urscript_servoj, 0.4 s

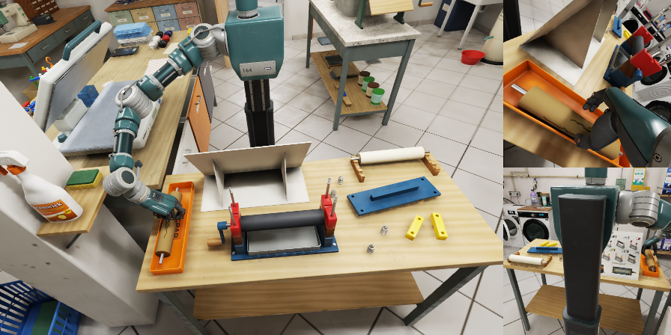R joints 57 53 -69 64 104 -75 -92, 541 -322 892, 1 -15 -99, -7 99 -15, 51, tips 15 13 124, 23 76 125, 6 81 124, -10 40 65, -21 39 59. Torso joints 797. Base. Camera 1057 59 1630, -70 -9 -71, -3 99 -10
servoj([0.9985, 0.9177, -1.2057, 1.1141, 1.8206, -1.3174, -1.6019])
rq_move(120)
set_thumb([0.015, 0.013, 0.124])
set_index([0.023, 0.076, 0.125])
set_middle([0.006, 0.081, 0.124])
set_ring([-0.010, 0.040, 0.065])
set_little([-0.021, 0.039, 0.059])
set_torso([0.797])
set_base([0.000, 0.000, 0.0000])

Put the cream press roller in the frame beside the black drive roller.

servoj([1.0990, 0.9961, -1.2145, 1.2750, 1.8355, -1.3706, -1.4374])
rq_move(117)
set_thumb([0.015, 0.011, 0.124])
set_index([0.023, 0.085, 0.126])
set_middle([0.006, 0.086, 0.125])
set_ring([-0.010, 0.040, 0.066])
set_base([0.000, 0.000, -0.0005])
